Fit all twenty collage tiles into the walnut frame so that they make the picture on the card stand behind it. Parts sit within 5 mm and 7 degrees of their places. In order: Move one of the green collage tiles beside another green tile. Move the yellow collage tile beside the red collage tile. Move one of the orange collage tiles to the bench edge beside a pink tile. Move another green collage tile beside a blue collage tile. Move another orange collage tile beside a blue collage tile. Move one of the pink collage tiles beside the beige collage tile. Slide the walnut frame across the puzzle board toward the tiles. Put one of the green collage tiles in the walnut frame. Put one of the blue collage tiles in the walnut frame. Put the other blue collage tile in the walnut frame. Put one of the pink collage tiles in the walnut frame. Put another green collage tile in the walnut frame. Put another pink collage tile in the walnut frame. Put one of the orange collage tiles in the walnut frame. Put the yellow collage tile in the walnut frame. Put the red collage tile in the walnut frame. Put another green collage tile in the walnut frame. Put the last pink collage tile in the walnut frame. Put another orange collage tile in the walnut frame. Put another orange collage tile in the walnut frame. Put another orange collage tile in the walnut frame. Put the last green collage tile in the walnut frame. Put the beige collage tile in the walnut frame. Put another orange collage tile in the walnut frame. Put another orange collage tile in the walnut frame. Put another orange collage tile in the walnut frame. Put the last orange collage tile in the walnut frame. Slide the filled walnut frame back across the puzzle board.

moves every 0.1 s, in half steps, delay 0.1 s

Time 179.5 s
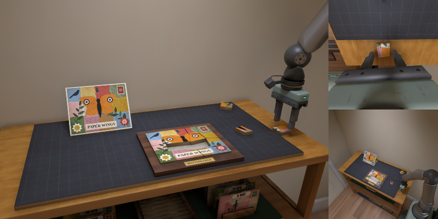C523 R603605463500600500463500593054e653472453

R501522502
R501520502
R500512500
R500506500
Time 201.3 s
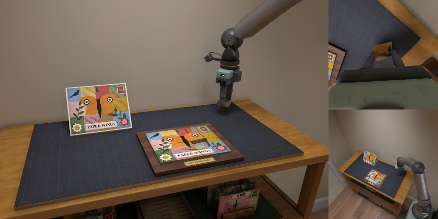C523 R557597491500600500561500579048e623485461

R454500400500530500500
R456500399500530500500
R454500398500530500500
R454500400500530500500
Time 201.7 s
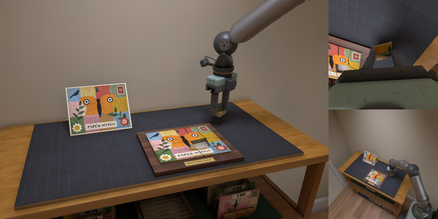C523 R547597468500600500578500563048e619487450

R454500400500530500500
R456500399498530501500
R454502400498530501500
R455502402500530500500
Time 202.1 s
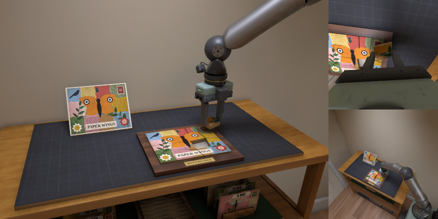C523 R537597446500600500590500544048e614492439

R458504407500528500500
R467508425500522500500
R478510449501514502500
R489510474501508502500
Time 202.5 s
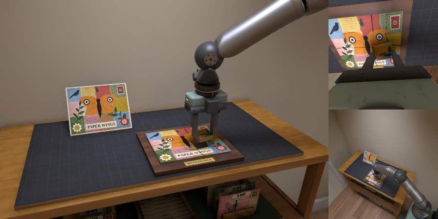C523 R529599430500600500596500528048e609498430

R494506492
R497502499498500501500
R500500500
hold
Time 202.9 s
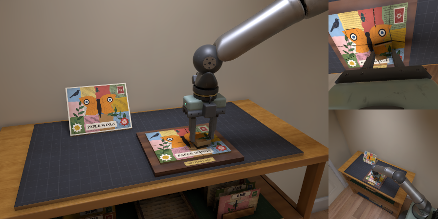C523 R529600429499600500596501527048e609498429

hold
R500504500
R500508500
R500510500
R500508500
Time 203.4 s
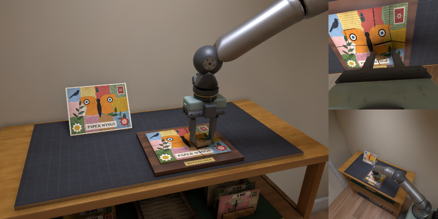C523 R529601429500600500596501527048e608499429

R500506500
R500506500
hold
hold
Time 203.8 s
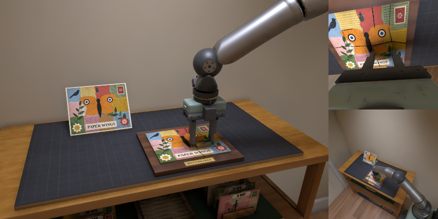C523 R529602429500600500596501527048e608499429

hold
R500504500
R501508502500502500500
hold
R500504500
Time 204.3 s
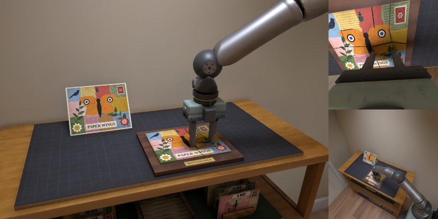C523 R529603429500600500597501526048e607500429

hold
R500502500500500500506
hold
hold
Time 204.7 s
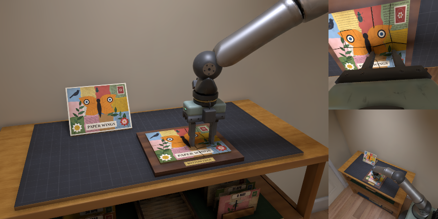C523 R529604429499600500597501526054e607500429

hold
R500496500
R501492502500496500500
R506482504500486500500
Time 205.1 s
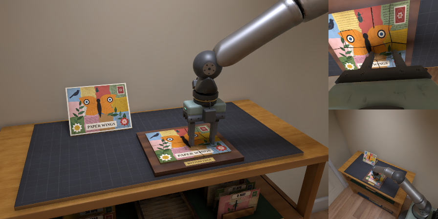C523 R529603429500600500596501528054e608499429

R515476509500472500536
R528478514500448500500
R537486521500426500500
R543494525499416498500
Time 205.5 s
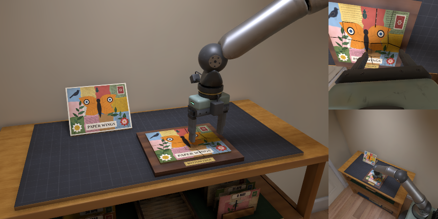C523 R534599432499600500579501561090e612494434

R546498526500412500500
R545500524500410500500
R545500524500408500500
R544502527502410499500
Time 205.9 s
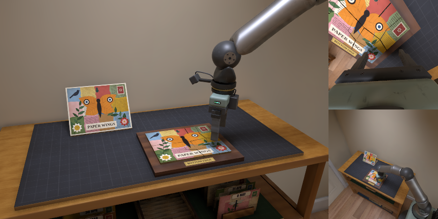C523 R546599438500600500515501599090e618488442

R543502525502418499500
R534504518499436498500
R523506512499456498500
R511506506500476500500
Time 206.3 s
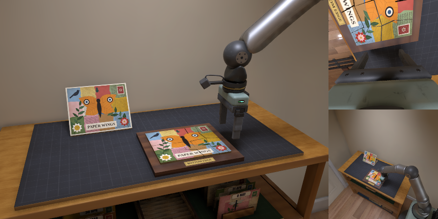C523 R552599442500600500474500596090e622485448

R503504501
hold
hold
hold
R500506500
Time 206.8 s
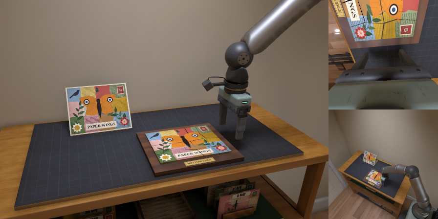C523 R552600442500600500470500596090e622485448

R500514500e492506508
R501528502
R501536502
R500530500
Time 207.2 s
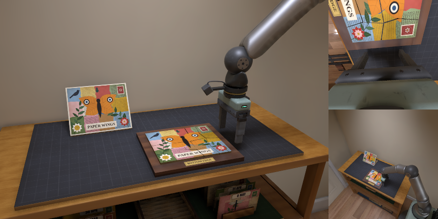C523 R552606442500600500471500596090e619487449

R500518500
R493508499
R488504497
R488500497
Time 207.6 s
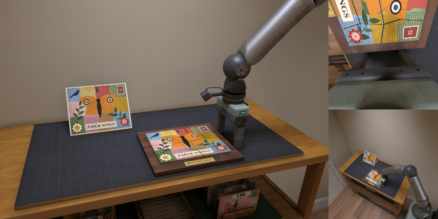C523 R551608442500600500471500596090e617488449

R487500495
R469500489
R454500485
R435500480
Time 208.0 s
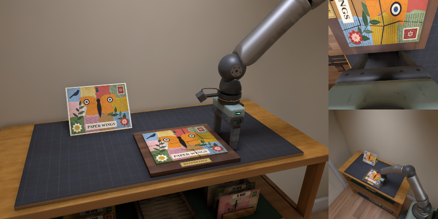C523 R546608440501600500471500596090e614491448

R424500476
R419500474
R419500474
R419500474
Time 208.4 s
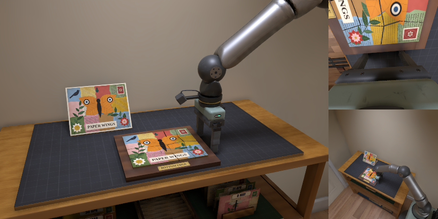C523 R527608434501600500471500596090e604500445

R420500476
R420500476
R421500473
R421500473501498502500
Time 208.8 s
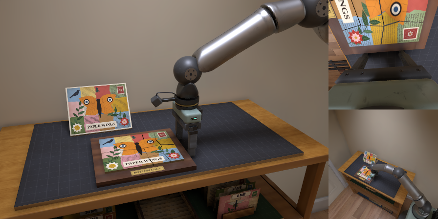C523 R512608430501600500471500596090e594514442

R422502477
R432502479
R447502484
R465502489
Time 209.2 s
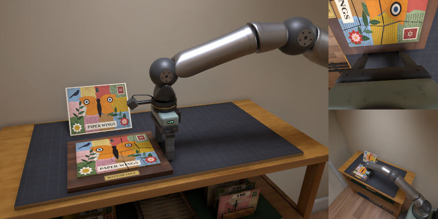C523 R498608425501600500470500595090e586531439

R482502493
R492500497
hold
hold
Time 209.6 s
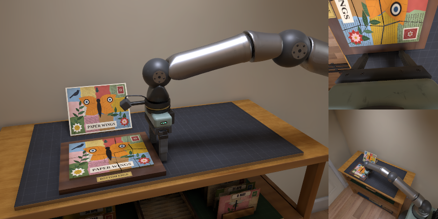C523 R496608425500600500470500595090e584535438

hold
R497496499
R497488499
R502468499
R509448500498500501520
R533438505
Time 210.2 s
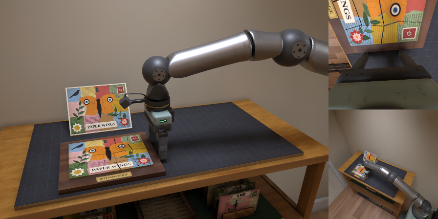C523 R497603424500600500470500595092e586531438

R556436508
R581432511
R593434514
R598434514
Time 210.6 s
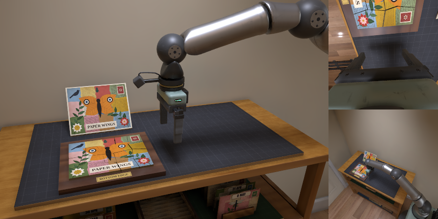C523 R510589426500600500470500595110e600506441

R592436512
R574440509
R551446506
R526464504
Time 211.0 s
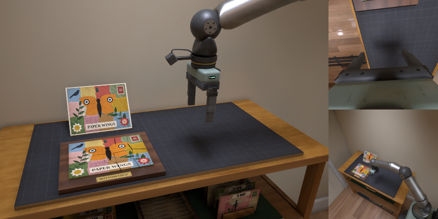C523 R529575429499600500470500595110e615490443

R510482502
hold
R500498500
hold
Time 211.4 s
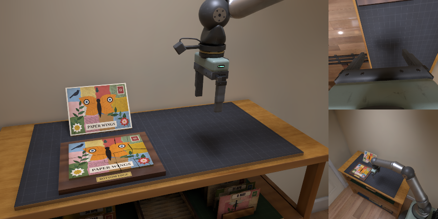C523 R531572429500600500470500595110e617489444

hold
hold
hold
hold
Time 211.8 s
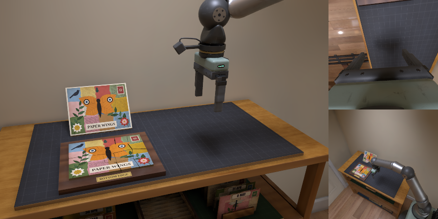C523 R531572429500600500470500595110e617489444

hold
hold
hold
